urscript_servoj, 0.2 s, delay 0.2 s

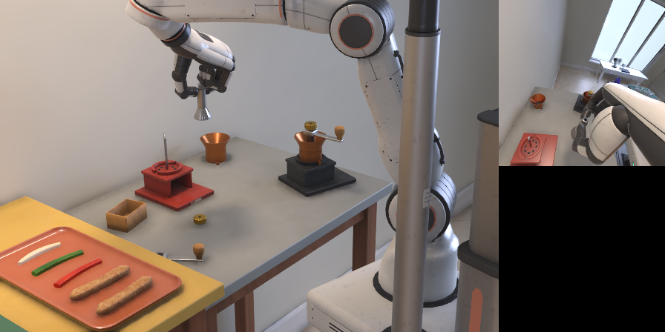R joints -33 14 80 -82 125 90, 583 148 278, 28 -5 -96, -12 -99 1, 2, tips 25 51 154, 25 85 156, 9 64 89, -14 61 80, -31 59 72. Torso joints 401. Camera -890 1081 866, 74 -53 -40, -59 -80 -3
servoj([-0.5821, 0.2399, 1.3885, -1.4349, 2.1770, 1.5704])
rq_move(250)
set_thumb([0.025, 0.051, 0.154])
set_index([0.025, 0.085, 0.156])
set_middle([0.009, 0.064, 0.089])
set_ring([-0.014, 0.061, 0.080])
set_little([-0.031, 0.059, 0.072])
set_torso([0.401])

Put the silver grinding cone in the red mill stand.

servoj([-0.5297, 0.4267, 1.2251, -1.3420, 1.9396, 1.5798])
rq_move(254)
set_thumb([0.025, 0.061, 0.149])
set_index([0.027, 0.075, 0.152])
set_middle([0.009, 0.063, 0.090])
set_little([-0.031, 0.059, 0.073])
